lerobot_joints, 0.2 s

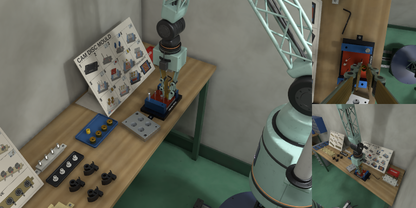R joints 7 39 131 0 9 83, 592 -70 88, 0 0 -100, -100 0 0, 15. Torso joints 162. Camera 54 994 1122, 36 -64 -68, -87 -50 1
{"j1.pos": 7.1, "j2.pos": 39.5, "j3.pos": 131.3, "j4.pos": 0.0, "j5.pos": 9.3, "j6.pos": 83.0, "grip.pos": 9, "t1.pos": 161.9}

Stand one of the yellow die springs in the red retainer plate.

{"j1.pos": 7.1, "j2.pos": 40.0, "j3.pos": 131.4, "j4.pos": 0.1, "j5.pos": 8.7, "j6.pos": 82.8, "grip.pos": 5, "t1.pos": 161.9}
